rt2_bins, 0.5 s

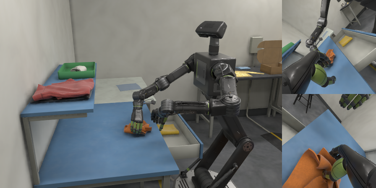R 544 100 850, 14 -9 -99, 7 99 -8, 40, tips 14 16 124, 21 72 125, 4 72 125, -13 72 122, -28 74 109. L 443 289 967, 14 -24 -96, 7 97 -24, 46, tips 15 -16 124, 21 -78 125, 4 -77 126, -13 -78 121, -28 -80 110. Base. Camera 726 1529 1574, -13 -94 -31, -99 15 -1

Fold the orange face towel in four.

0 129 135 128 130 127 128 117 129 126 128 128 135 128 128 135 128 128 135 128 128 134 128 128 128 128 128 128 128 132 128 128 128 128 128 128 128 128 128 128 128 128 128 128 128 128 128 128
